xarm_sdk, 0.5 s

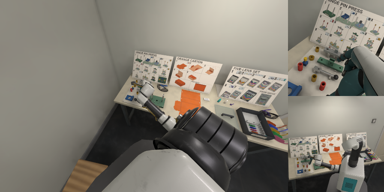R 489 -414 161, 42 6 -91, 52 -83 19, 64, tips 15 -7 124, 15 101 125, 6 44 74, -10 41 66, -21 39 60. Base. Head -41 51. Camera 48 -55 763, 47 -41 -78, -66 -75 0
arm.set_servo_cartesian([488.7, -414.0, 161.2, 168.2, -22.0, 36.7])
arm.set_gripper_position(571)
arm.move_thumb(15.1, -7.3, 124.3)
arm.move_index(15.3, 100.6, 125.1)
arm.move_middle(6.1, 43.7, 73.8)
arm.move_ring(-9.7, 40.5, 65.8)
arm.move_little(-21.4, 39.3, 59.6)
base.move(0.0, 0.0, 0.0)
head.move(-41.4, 50.9)

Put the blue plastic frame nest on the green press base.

arm.set_servo_cartesian([533.0, -380.4, 119.8, 175.8, -8.8, 31.4])
arm.set_gripper_position(472)
arm.move_thumb(15.2, -0.5, 124.0)
arm.move_index(15.4, 91.4, 125.2)
arm.move_middle(6.1, 43.7, 73.7)
arm.move_ring(-9.7, 39.6, 65.9)
arm.move_little(-20.5, 39.1, 60.0)
base.move(0.1, 0.1, 0.0)
